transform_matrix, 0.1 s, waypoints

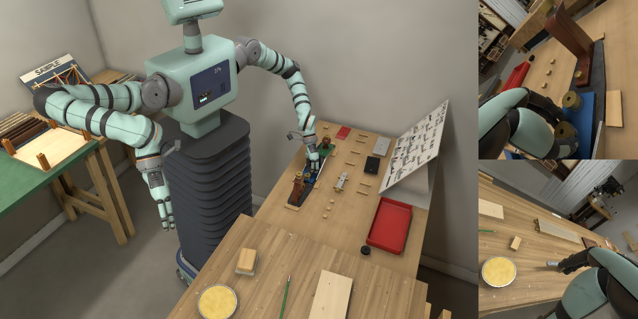R 397 -467 419, 0 1 -100, 87 -50 0, 81, tips 13 -10 103, 18 89 104, 3 90 105. L 345 277 41, 1 0 -100, -87 49 -1, 21, tips 16 -22 104, 20 -55 105, 6 -57 105. Base. Camera 972 -768 1081, -55 54 -63, 72 69 -5
right matrix: 0.497 0.868 0.003 0.397 0.868 -0.497 0.005 -0.467 0.006 0.000 -1.000 0.419; gripper: 0.081; thumb: 0.013 -0.010 0.103; index: 0.018 0.089 0.104; middle: 0.003 0.090 0.105
left matrix: -0.486 -0.874 0.006 0.345 -0.874 0.486 -0.001 0.277 -0.002 -0.005 -1.000 0.041; gripper: 0.021; thumb: 0.016 -0.022 0.104; index: 0.020 -0.055 0.105; middle: 0.006 -0.057 0.105
base: 0.000 0.000 0.000

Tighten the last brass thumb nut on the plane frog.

right matrix: 0.497 0.868 0.003 0.396 0.868 -0.497 0.005 -0.466 0.006 0.000 -1.000 0.420
left matrix: -0.476 -0.880 -0.001 0.345 -0.880 0.476 -0.002 0.278 0.003 0.000 -1.000 0.040; gripper: 0.027; thumb: 0.015 -0.020 0.104; index: 0.020 -0.058 0.105; middle: 0.006 -0.060 0.105
